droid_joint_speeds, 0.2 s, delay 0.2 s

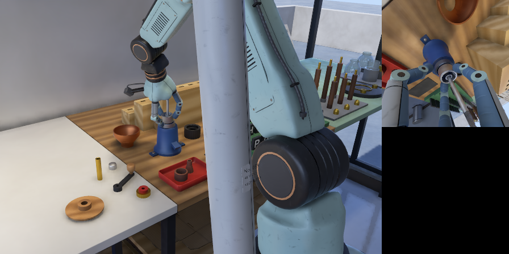R joints 4 20 100 -28 41 79, 511 -122 129, 16 -34 -93, 42 -83 37, 43, tips 0 -36 147, 25 11 150, -23 10 150. Torso joints 190. Base. Camera -306 468 552, 69 -59 -42, -64 -77 3

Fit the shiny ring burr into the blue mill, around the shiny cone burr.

[0.00, 0.02, 0.02, -0.02, -0.04, 0.03, 0.80, 0.000, 0.000, 0.000, 0.000, 0.000, 0.000, 0.000, 0.000, 0.000, 0.000, 0.000, 0.000, 0.00]
